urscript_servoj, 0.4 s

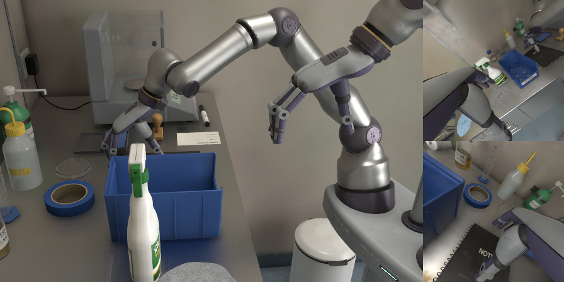R joints 2 29 87 -40 38 41, 609 -363 49, -11 10 -99, 93 -34 -14, 106, tips 16 -12 136, 28 115 137, 6 116 138, -18 116 134. L joints -48 6 93 -31 63 31, 407 66 298, 0 0 -100, -93 36 0, 106, tips 17 12 136, 28 -115 137, 6 -116 138, -18 -116 134. Camera 840 607 643, -36 -80 -48, -91 41 1
servoj([0.0372, 0.5148, 1.5237, -0.7008, 0.6691, 0.7088]) # right
rq_move(0) # right
set_thumb([0.016, -0.012, 0.136]) # right
set_index([0.028, 0.115, 0.137]) # right
set_middle([0.006, 0.116, 0.138]) # right
set_ring([-0.018, 0.116, 0.134]) # right
servoj([-0.8400, 0.1075, 1.6259, -0.5460, 1.1006, 0.5348]) # left
rq_move(0) # left
set_thumb([0.017, 0.012, 0.136]) # left
set_index([0.028, -0.115, 0.137]) # left
set_middle([0.006, -0.116, 0.138]) # left
set_ring([-0.018, -0.116, 0.134]) # left

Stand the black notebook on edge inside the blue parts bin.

servoj([0.0402, 0.5178, 1.5401, -0.7187, 0.6508, 0.7286]) # right
